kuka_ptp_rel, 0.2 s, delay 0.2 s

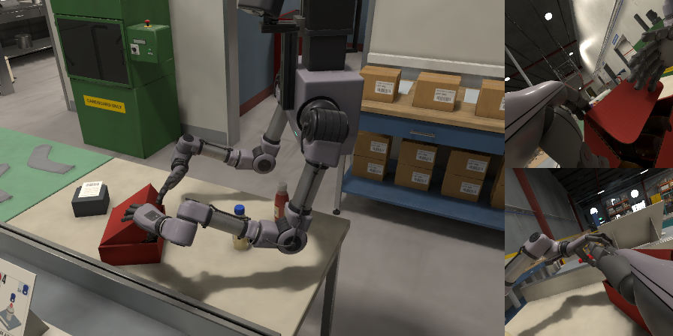R joints 14 1 99 78 -91 -6, 448 -26 161, -48 75 -45, 75 62 24, 30, tips 55 104 74, 30 144 97, 5 154 102, -20 145 97, -44 120 87. L joints 11 5 105 60 -57 -48, 585 128 163, 47 -48 -74, -52 53 -67, 65, tips 15 -6 124, 24 -85 125, 5 -88 125, -14 -87 122, -36 -87 109. Torso joints 583. Base. Camera 353 1240 966, -9 -87 -49, -99 11 -1

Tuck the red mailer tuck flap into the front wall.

R: PTP_REL {A1 0.70, A2 -0.48, A3 -1.57, A4 -1.85, A5 0.35, A6 -3.92}
R: GRIP(29.4)
L: PTP_REL {A1 -0.13, A2 0.13, A3 -0.02, A4 0.20, A5 0.12, A6 -0.14}
